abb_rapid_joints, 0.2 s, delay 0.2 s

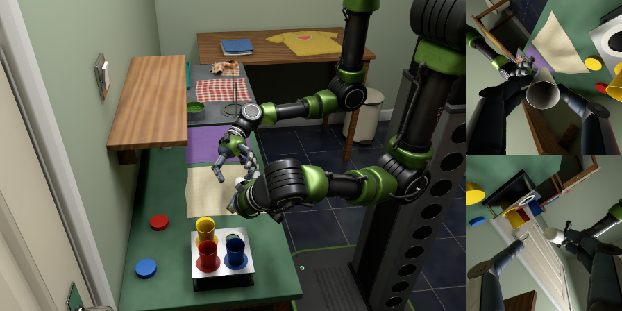R joints -9 -10 100 60 -44 -142, 466 46 152, 5 99 -10, -90 9 42, 67, tips 0 -42 145, 12 42 147, -12 41 147. L joints 19 -4 118 35 -92 -132, 457 165 193, 1 -87 -50, 72 35 -59, 33, tips 0 25 145, 12 -25 147, -12 -25 147. Torso joints 678. Base. Camera 563 868 800, -9 -81 -58, -99 12 -1
T_ROB_R: MoveAbsJ [-9.2,-9.9,99.7,60.0,-43.6,-141.7], vmax, fine, tool0;
T_ROB_R: g_MoveTo 66.5;
T_ROB_R: Set_thumb [0.0,-42.1,145.3];
T_ROB_R: Set_index [11.5,41.7,146.7];
T_ROB_R: Set_middle [-11.5,41.3,146.6];
T_ROB_L: MoveAbsJ [19.3,-3.9,117.7,34.9,-91.7,-131.9], vmax, fine, tool0;
T_ROB_L: g_MoveTo 33.4;
T_ROB_L: Set_thumb [0.0,25.4,145.1];
T_ROB_L: Set_index [11.5,-25.0,146.5];
T_ROB_L: Set_middle [-11.5,-25.2,146.5];
Set_torso [677.8];
Set_base [0.0,0.0,0.0];

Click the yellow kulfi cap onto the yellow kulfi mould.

T_ROB_R: MoveAbsJ [-13.7,-2.4,95.2,40.3,-44.7,-142.0], vmax, fine, tool0;
T_ROB_R: g_MoveTo 68.2;
T_ROB_R: Set_thumb [0.0,-42.3,145.1];
T_ROB_R: Set_index [11.5,42.4,146.9];
T_ROB_R: Set_middle [-11.5,41.4,146.4];
T_ROB_L: MoveAbsJ [11.6,-1.2,121.4,13.8,-93.9,-133.1], vmax, fine, tool0;
T_ROB_L: g_MoveTo 19.0;
T_ROB_L: Set_thumb [0.0,14.5,142.1];
T_ROB_L: Set_index [11.5,-16.3,144.3];
T_ROB_L: Set_middle [-11.5,-15.7,143.8];
